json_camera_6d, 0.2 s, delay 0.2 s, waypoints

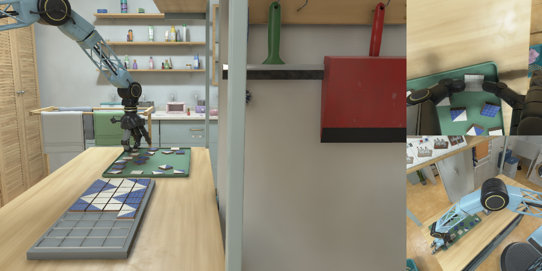R -328 67 1596, 1 98 22, 26 -21 94, 32, tips 0 -29 158, 30 121 160, 0 26 160, -30 120 161. Camera 364, 0 -98 -18
{"arm": {"position": [-0.328, 0.067, 1.596], "rotation": [-0.967, -0.045, 0.252, 0.256, -0.212, 0.943], "gripper": 0.032, "thumb": [0.000, -0.029, 0.158], "index": [0.030, 0.121, 0.160], "middle": [0.000, 0.026, 0.160], "ring": [-0.030, 0.120, 0.161]}}

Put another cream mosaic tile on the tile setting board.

{"arm": {"position": [-0.328, 0.055, 1.594], "rotation": [-0.964, -0.045, 0.262, 0.266, -0.210, 0.941], "gripper": 0.017, "thumb": [0.000, -0.027, 0.157], "index": [0.030, 0.115, 0.166], "middle": [0.000, 0.021, 0.159], "ring": [-0.030, 0.108, 0.169]}}
